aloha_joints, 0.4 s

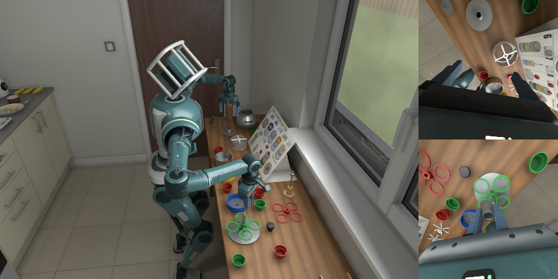R joints 78 98 -80 121 -89 88 -116, 314 -439 176, 0 1 -100, -65 -76 -1, 24. L joints 92 75 -80 126 -83 99 -78, 349 303 233, 0 1 -100, 77 -64 -1, 110. Torso joints 412. Base. Camera 80 -1322 1057, 7 85 -53, 99 -10 -3
[1.600, 1.301, -1.405, 2.199, -1.452, 1.730, -1.355, 1.00, 1.368, 1.704, -1.397, 2.104, -1.557, 1.529, -2.029, 0.22, 0.412, 0.000, 0.000, 0.000]

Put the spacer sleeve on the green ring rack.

[1.602, 1.301, -1.403, 2.199, -1.450, 1.732, -1.354, 1.00, 1.395, 1.764, -1.423, 2.131, -1.550, 1.528, -2.066, 0.18, 0.411, 0.000, 0.000, 0.000]
